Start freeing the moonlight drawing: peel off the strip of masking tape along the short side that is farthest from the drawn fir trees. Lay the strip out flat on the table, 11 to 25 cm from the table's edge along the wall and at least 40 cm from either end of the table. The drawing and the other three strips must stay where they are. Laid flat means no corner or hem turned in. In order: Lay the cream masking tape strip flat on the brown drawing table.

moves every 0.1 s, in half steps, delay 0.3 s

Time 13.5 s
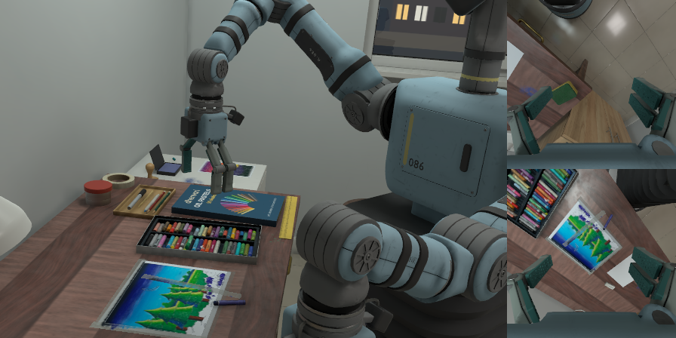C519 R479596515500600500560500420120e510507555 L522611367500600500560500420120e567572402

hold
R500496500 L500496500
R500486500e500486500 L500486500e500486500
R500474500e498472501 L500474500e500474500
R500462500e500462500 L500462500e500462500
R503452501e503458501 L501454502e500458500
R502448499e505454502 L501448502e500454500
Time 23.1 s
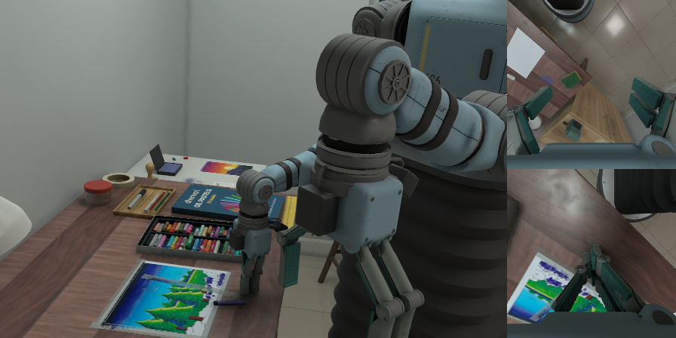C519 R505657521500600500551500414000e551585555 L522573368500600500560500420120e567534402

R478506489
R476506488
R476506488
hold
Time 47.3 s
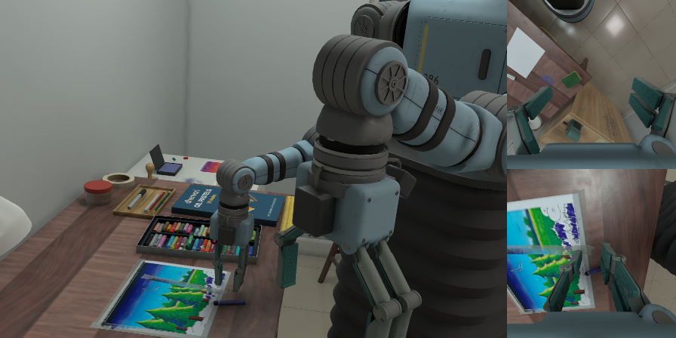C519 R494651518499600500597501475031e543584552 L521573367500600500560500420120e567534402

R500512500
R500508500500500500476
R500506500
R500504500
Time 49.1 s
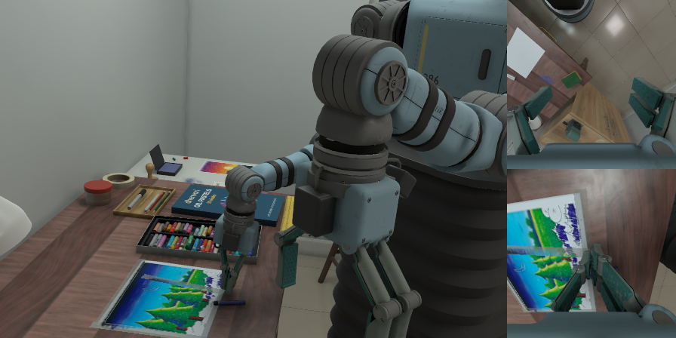C519 R494653518488599503596513475001e549586552 L521573367500600500560500420120e567534402

hold
R500500500
hold
R500498500501500502500
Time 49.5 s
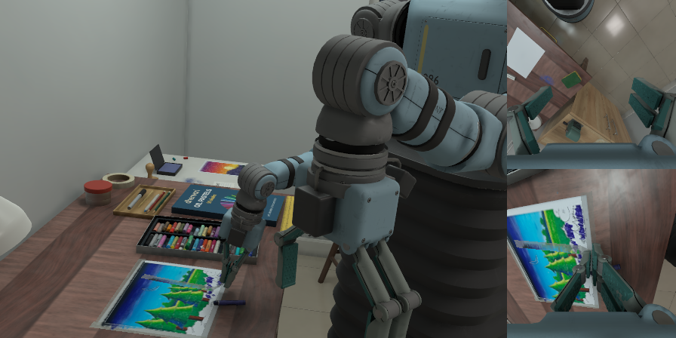C519 R494650518479598506594522475001e553586552 L522573367500600500560500420120e567534402

R500488500504500512500
R498476501506500524500
R496470502507500528500
R496470502507500528500
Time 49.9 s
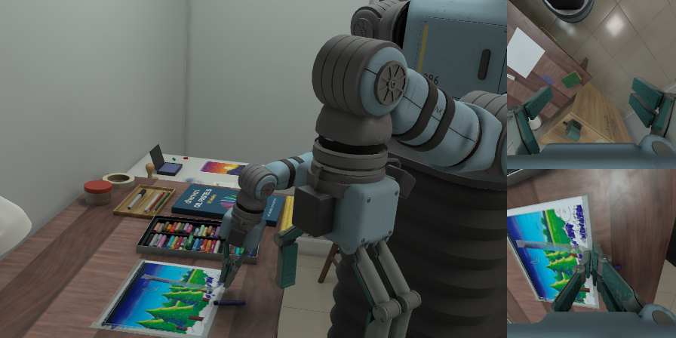C519 R494650518477597506594523476001e554586552 L521573367500600500560500420120e567534402

R496470500507500528500
R494470501507500523500
R495470503505500513500
R493470504
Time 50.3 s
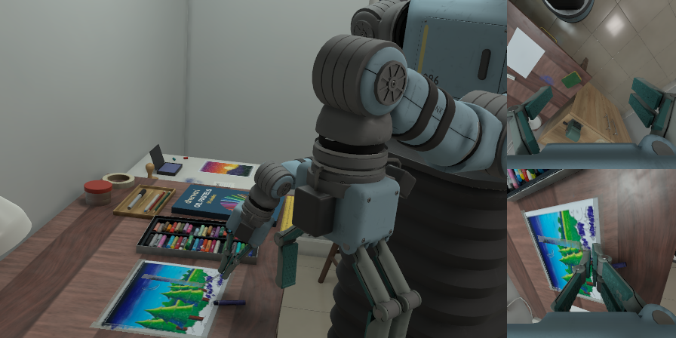C519 R493644519459591510588542477001e564587551 L522573367500600500560500420120e567534402

R492468502
R490464503
R490462503
R489462501
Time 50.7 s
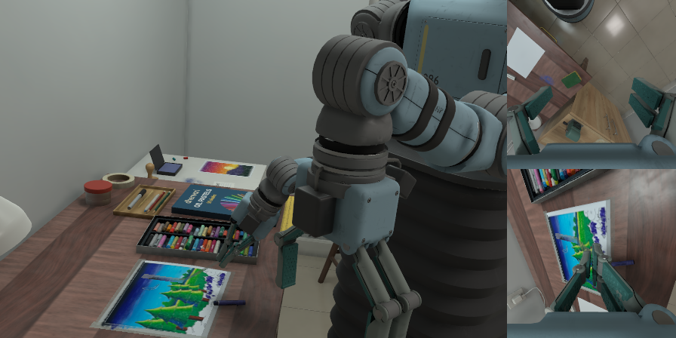C519 R491637519452587512584550478001e564586551 L521573367500600500560500420120e567534402

R486454503
R480444506
R472438507
R466432508
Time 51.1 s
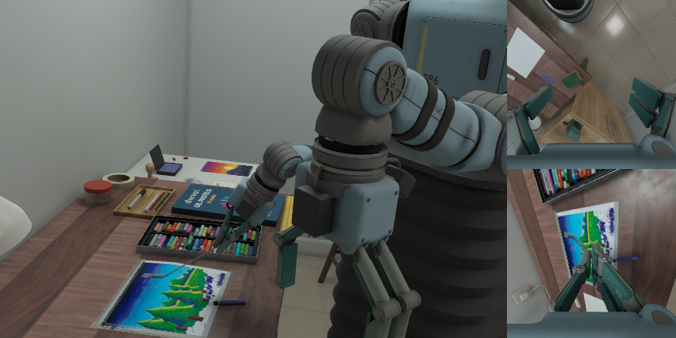C519 R489630520452587512584550478001e561586553 L521573367500600500560500420120e567534402

R460430509
R453428513
R449432515
R448438513
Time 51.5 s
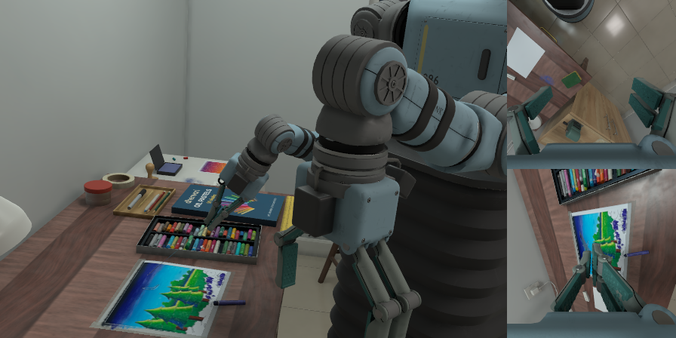C519 R484617521452587512584550478001e549583558 L521573367500600500560500420120e567534402

R466462508
R488488504
hold
hold
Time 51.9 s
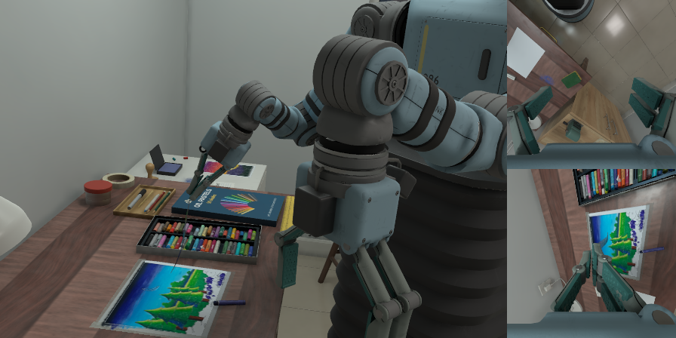C519 R472601524452587513584550478001e528573565 L521573367500600500560500420120e567535402

hold
hold
hold
hold
